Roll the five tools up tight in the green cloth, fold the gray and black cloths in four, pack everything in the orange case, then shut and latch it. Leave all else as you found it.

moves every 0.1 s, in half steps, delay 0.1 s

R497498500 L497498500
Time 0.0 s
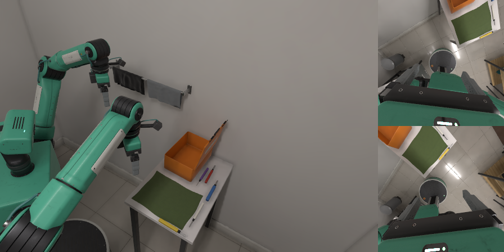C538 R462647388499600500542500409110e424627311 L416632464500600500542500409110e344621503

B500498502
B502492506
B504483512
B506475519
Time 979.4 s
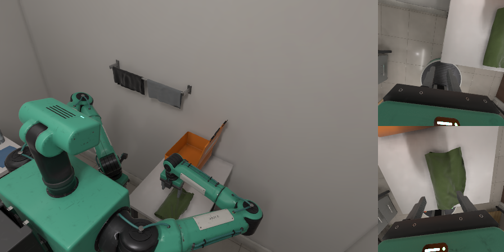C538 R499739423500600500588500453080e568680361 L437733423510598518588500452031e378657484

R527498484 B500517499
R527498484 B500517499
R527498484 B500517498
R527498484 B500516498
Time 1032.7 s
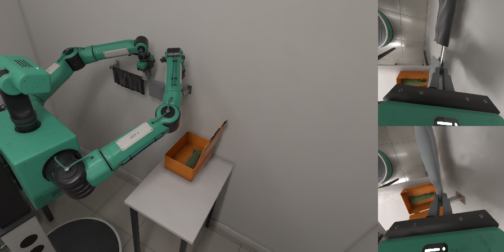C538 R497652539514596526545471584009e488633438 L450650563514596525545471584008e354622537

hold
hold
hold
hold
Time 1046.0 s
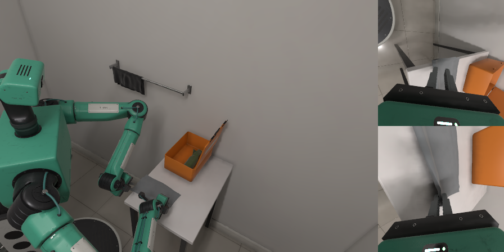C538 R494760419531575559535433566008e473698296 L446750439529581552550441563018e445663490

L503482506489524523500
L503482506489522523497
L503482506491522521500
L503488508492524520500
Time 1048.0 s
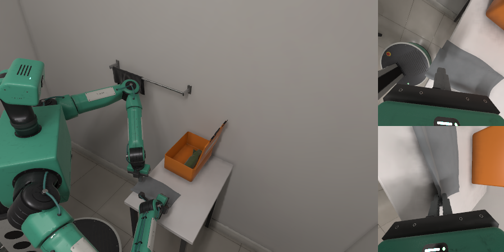C538 R494760419531574559535433566008e473698296 L456752450505600508598497480000e429653523

L503520508493528504500
L503520508493528504500
L504520507492528506500
L503516506493522504500
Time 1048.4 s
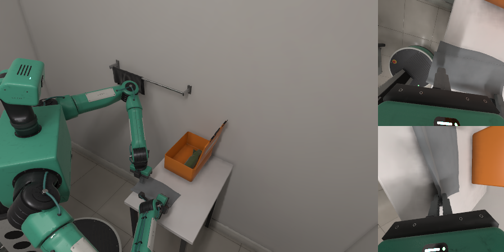C538 R494760419531574559535433566008e473698296 L458757452501600502591499459000e427656526

L500508503
hold
hold
L501500499
L506502497503500500500
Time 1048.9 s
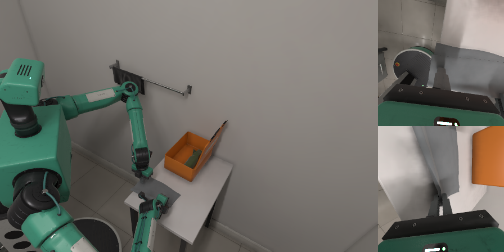C538 R494760419531574559535433566008e473698296 L458759452500600499588500453000e426658527

L506504497
L506504497
L503502500
hold
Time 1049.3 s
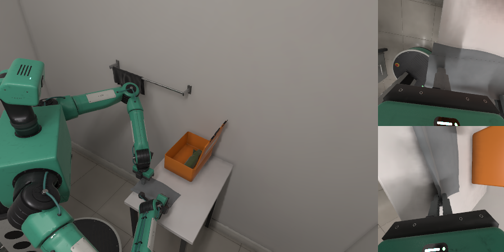C538 R494760419531574559535433566008e473698296 L460760451500600501588501453000e428659525

hold
hold
L499500501
L499502501
L497504500
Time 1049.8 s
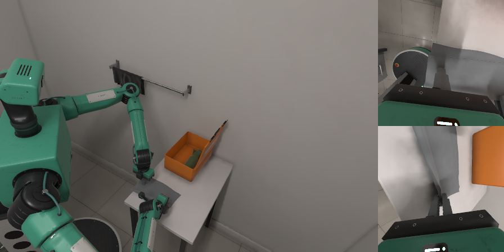C538 R494760419531574559535433566008e473698296 L460760452500600501588500453000e428659525

L497506500
L499506501499500499500
L499504501
L497504500
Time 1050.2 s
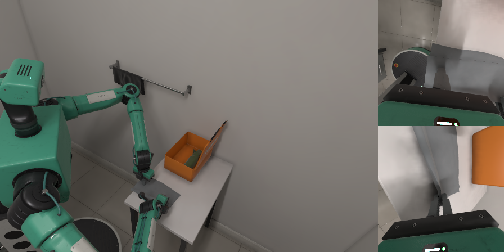C538 R494760419531574559535433566008e473698296 L460761452500600500588500453000e428660525

L497498500
hold
hold
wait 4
L497500500
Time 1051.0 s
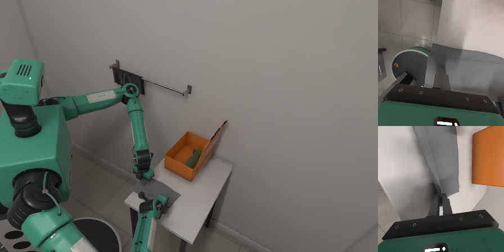C538 R494760419531574559535433566008e473698296 L460761452500600500588500453000e428660525

hold
L497502500
L499502501
L502500504
L504500507
L504500510
L504500510
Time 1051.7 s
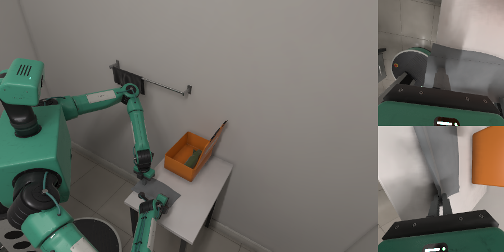C538 R494760419531574559535433566008e473698296 L461761452500600500588500453000e427660525

L503500508
L504500507
L506500508
L504500510
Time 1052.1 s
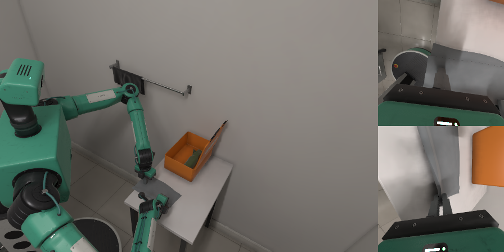C538 R494760419531574559535433566008e473698296 L462761454500600500588500453000e427660526

L504500510
L504500507
L504500507
L502500507
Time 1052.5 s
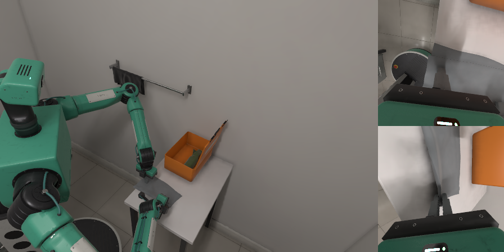C538 R494760419531574559535433566008e473698296 L464761456500600500588500453000e426660527

L502500504
hold
L497500500
hold
L499496501500500500510
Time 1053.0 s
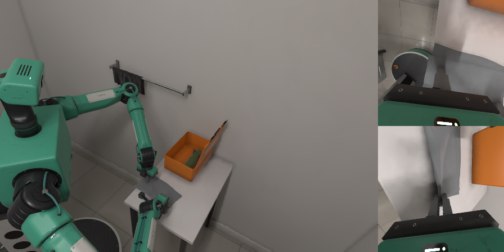C538 R494760419531574559535433566008e473698296 L464761456500600500588500453000e426660527

L499490504500500500509
L500488506500500500512
L504492510
L507496513500500500513
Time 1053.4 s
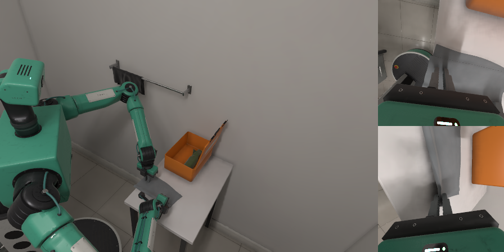C538 R494760419531574559535433566008e473698296 L465760457500600500588500453016e426659528

L509498514
L507500513
L504504507
L500506503
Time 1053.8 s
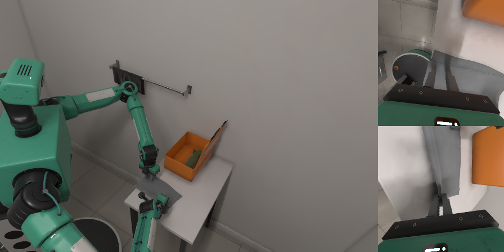C538 R494760419531575559535433566008e473698296 L467760460500600500588500453024e425659529

hold
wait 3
L497500500
L497502500
L497504500
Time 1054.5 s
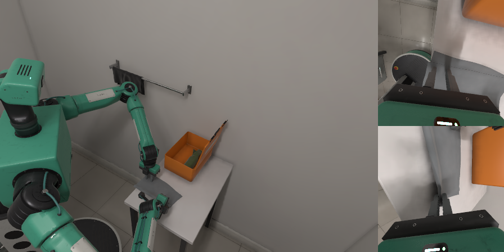C538 R494760419531574559535433566008e473698296 L467761460500600500588500453024e425660529

hold
L499502501
hold
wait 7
L497502500501500499496
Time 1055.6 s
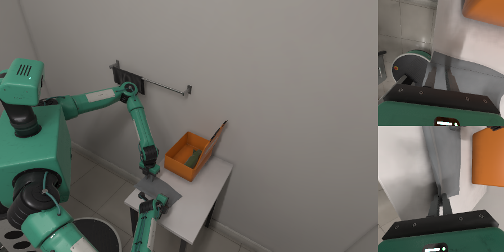C538 R494760419531574559535433566008e473698296 L467761460500600500588500453024e425660528

hold
hold
hold
L499502501500500500496
hold
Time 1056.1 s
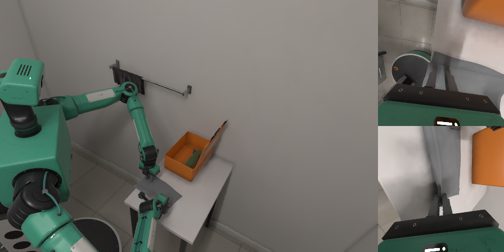C538 R494760419531574559535433566008e473698296 L467761460500600501588500453021e425660528

hold
hold
L497500500499500499496
L497502500
hold
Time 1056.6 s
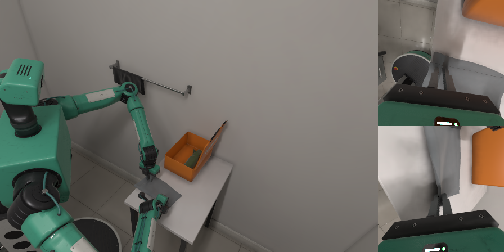C538 R494760419531574559535433566008e473698296 L467761460500600501588500453013e425660528

hold
L499502501500500500497
L499502501500500500506
L497502500500500500490
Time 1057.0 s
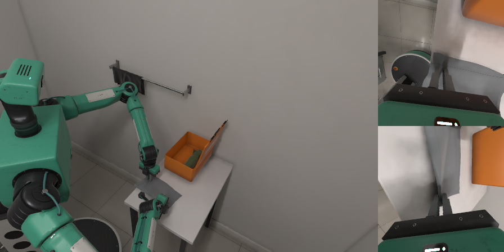C538 R494760419531574559535433566008e473698296 L467761460501600500588500453009e425660528

hold
L497502500500500500508
hold
hold
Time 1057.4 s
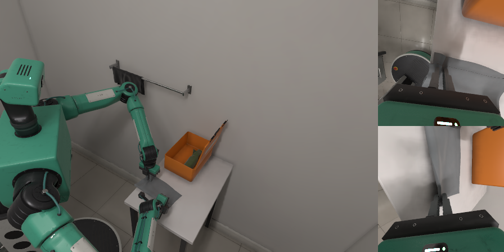C538 R494760419531574559535433566008e473698296 L467761460500600501588500453010e425660528

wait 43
L499502501500500500497
hold
hold
L496502502500500500497
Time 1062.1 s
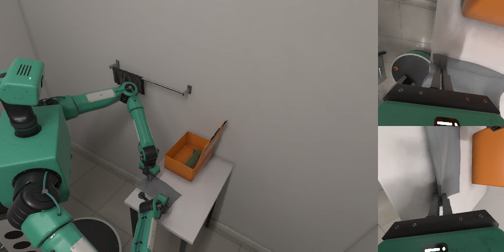C538 R494760419531574559535433566008e473698296 L467761460500600501588500453005e425660528

hold
hold
hold
hold
L497502500500500500506
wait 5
L499494501
L497490503
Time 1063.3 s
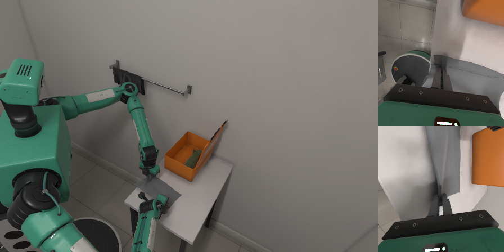C538 R494760419531574559535433566008e473698296 L467761460500600501588500453003e425660528

L499488504497500500500
L499488504
L499486501
L499486501
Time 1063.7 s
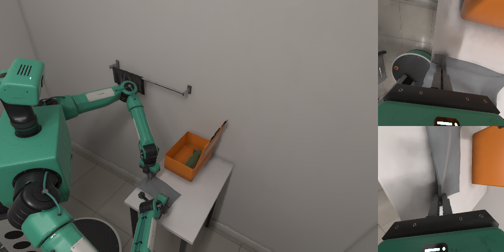C538 R494760419531574559535433566008e473698296 L467759461500600499588499453003e424659529

L499490501
hold
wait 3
L497494503
L497488503
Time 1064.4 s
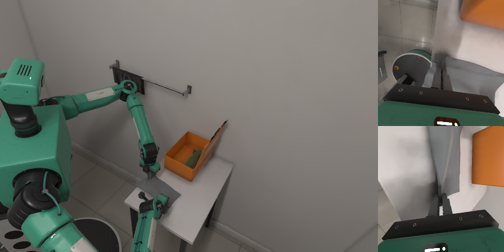C538 R494760419531574559535433566008e473698296 L467757461500600499588500453003e424658530

L496484504501498501500
L496484504
L499484504
L499486504
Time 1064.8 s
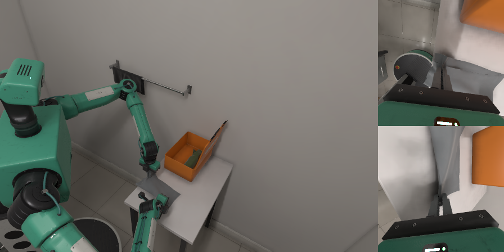C538 R494760419531574559535433566008e473698296 L467755461500600500589500454003e423656530

L497490503
L496496502
hold
hold
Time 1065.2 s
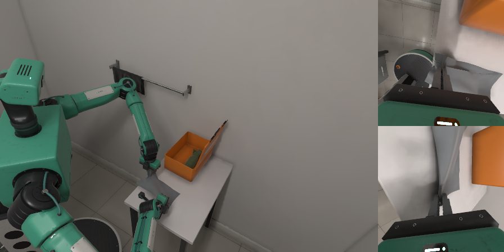C538 R494760419531574559535433566008e473698296 L467753462500600500589500454003e422655531

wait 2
R499496501
R499496501500500500506
R500496503
R500494503500500500507
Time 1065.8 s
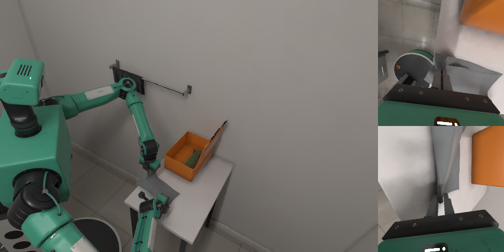C538 R494760419531575559535433566014e473698296 L467753462500600500589500454003e422655531

hold
R497494500
R491488489
R484480476
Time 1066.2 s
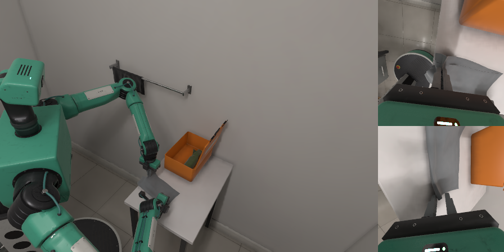C538 R494759419531575559535433566021e473697297 L467753462499600500589500454003e422655531

R481478471
R484478468499500499503
R498468459493500502500
R513456452489500506504
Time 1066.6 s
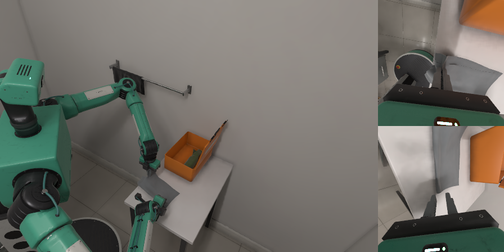C538 R491754412531575558535434566024e470694290 L467753462500600500589500454003e422655531

R519452449487500507500
R519450449487500507503
R521450449486500506500
R521450449486500506500
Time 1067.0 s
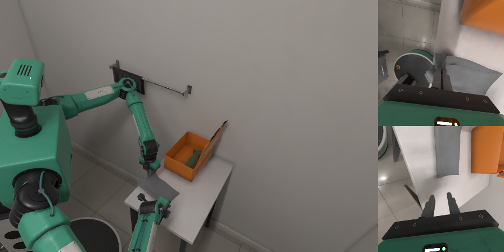C538 R496743400527582551539442572031e469682283 L467753462499600500589500454003e422655531

R531454450487498507500
R543460450489500506500
R546462449490500504500
R546460449490500504500
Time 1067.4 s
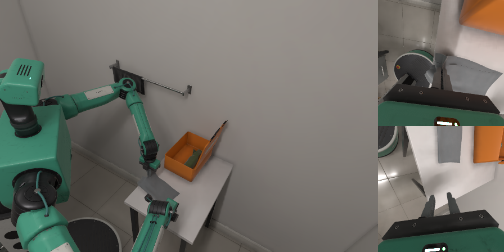C538 R504734389523587543541451577031e466674278 L467753462500600500589500454003e422655531

R548460449490500504500
R543464452492500506500
R525476471494500503500
hold
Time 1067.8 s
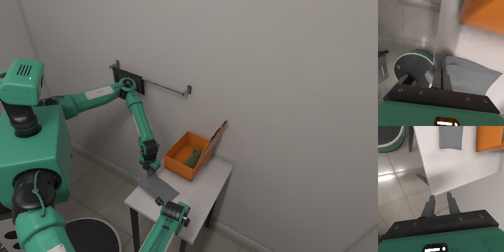C538 R514726378520590538543457580031e464669274 L467753462500600500589500454003e422655531

hold
hold
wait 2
R497498503
hold
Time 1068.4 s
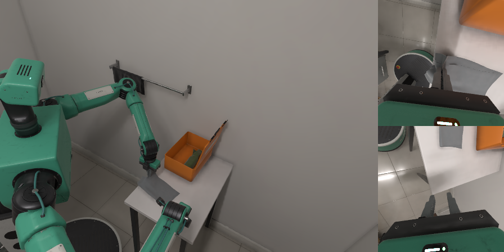C538 R515726378520591537542458580031e463668274 L467753462499600500589500454003e422655531

hold
hold
L491506497
L484512496
L481514493499502499500
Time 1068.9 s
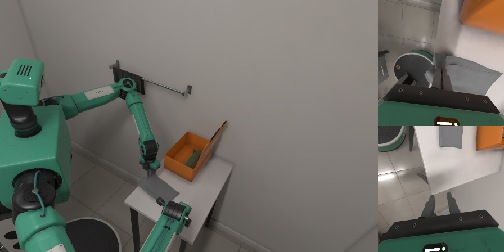C538 R515726378520591537542458580031e464668274 L466753462499600500589500454003e422655531

L483514495
L487514496
L489512497
L489510497
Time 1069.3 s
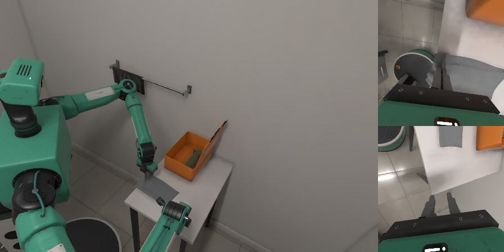C538 R515726378520591537542458580031e464668274 L463757460500600500588500453003e422658531

L489510497
L491510497
L491510497
L493506499
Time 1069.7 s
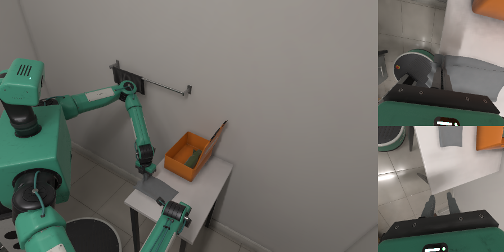C538 R515726378520591537542458580031e464668274 L462760459500600500588500453003e423659531

hold
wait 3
L497498503
hold
hold
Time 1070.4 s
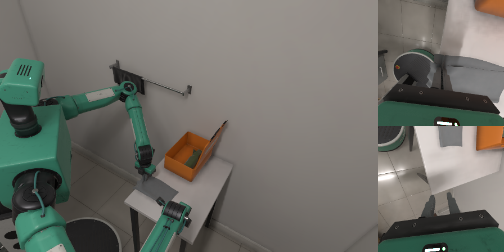C538 R515726378520591537542458580031e464668274 L461760459500600500588500453003e423660531

L499500501
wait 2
L497498500501500499510
L497498500501500499512
hold
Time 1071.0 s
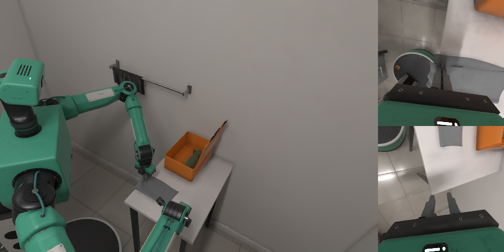C538 R515726378520591537542458580031e464668274 L461761459500600500588500453007e423660531

L499500501500500500507
hold
L497498500500500500504
L494488500
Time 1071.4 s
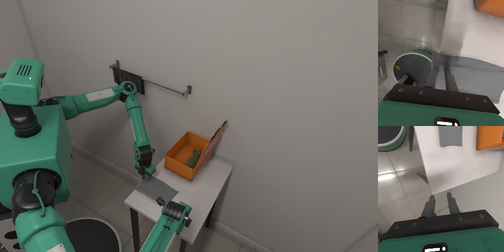C538 R515726378520591537542458580031e464668274 L461761460500600500588500453022e423660531

L494476500500500500504
L494472500e499478501
L492472500499500499500
L484480502494500489500
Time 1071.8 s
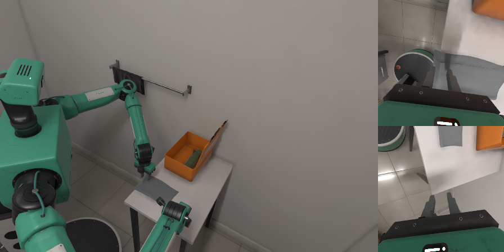C538 R515726378520591537542458580031e464668274 L461757459500600500588500453030e422657531

L476486505490500479505
L470488505487500476500
L470486505485500475503
L472488503485500475500
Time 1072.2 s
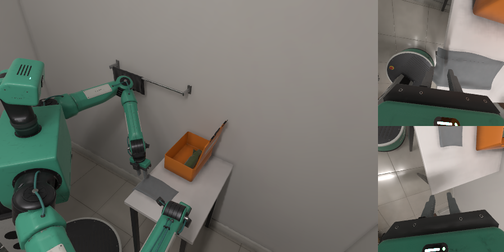C538 R515726378520591537542458580031e464668274 L456753460513599494587485453035e415656538

L472488503487500476500
L472488503487500476500
L472488503485500475503
L476496502485500475500
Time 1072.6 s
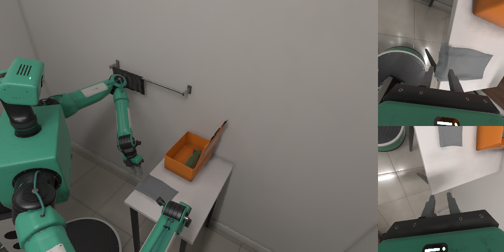C538 R515726378520591537542458580031e464668274 L451751461531594484582465456038e402660548

L483504500485500475500
L486508500485500475500
L487508499487500476503
R497498500 L487506499490500479500e438554516
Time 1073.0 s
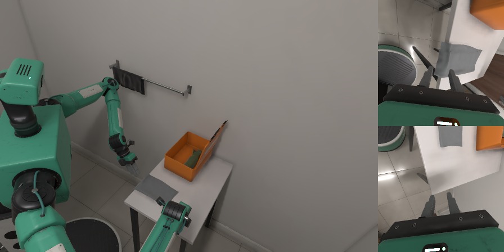C538 R515726378520591537542458580031e464668274 L447751461549583474574445461041e388670555

L490504496490500482500e432564510
L490502496490500485500e415580505
L491500495491500486500e407592496
L493502499493500487500e405592487
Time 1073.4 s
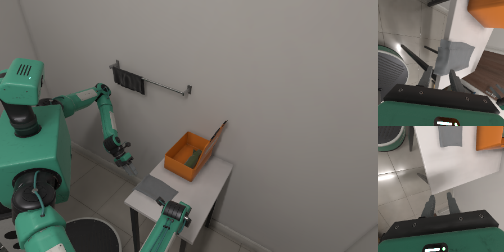C538 R515726378520591537542458580031e464668274 L445752460559574468565433465044e372685557

L493502502493500487500e408580481
L494502500493500487500e413574475
L493502502495500487500e419568469
L494502503
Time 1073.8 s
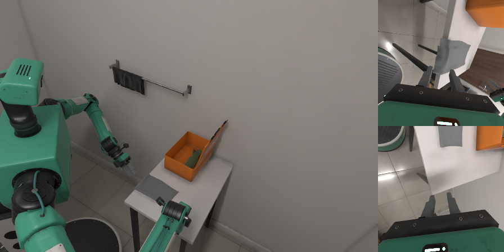C538 R514726378520591537542458580031e464669274 L443753461565567464559426469044e352703553

Le481514491
L500500500499498499500
hold
hold
